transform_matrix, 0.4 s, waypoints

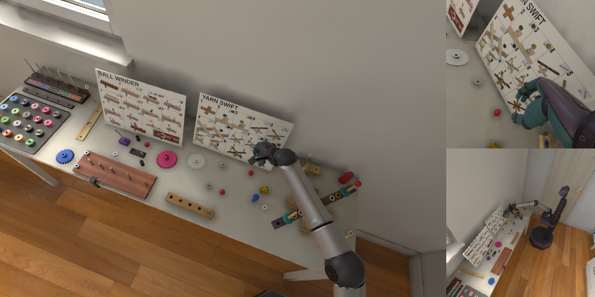R 656 465 159, -1 -1 -100, 86 51 -1, 31, tips 15 24 125, 24 70 126, 6 70 125, -10 40 66, -21 39 59. Base. Camera 119 525 1058, 50 10 -86, 35 -93 10
matrix: -0.511 0.859 -0.009 0.656 0.859 0.511 -0.006 0.465 0.000 -0.011 -1.000 0.159; gripper: 0.031; thumb: 0.015 0.024 0.125; index: 0.024 0.070 0.126; middle: 0.006 0.070 0.125; ring: -0.010 0.040 0.066; little: -0.021 0.039 0.059
base: 0.000 0.000 0.000

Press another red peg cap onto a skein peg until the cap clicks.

matrix: -0.512 0.859 -0.007 0.655 0.859 0.512 -0.002 0.469 0.002 -0.007 -1.000 0.065; index: 0.024 0.069 0.126; middle: 0.006 0.069 0.125
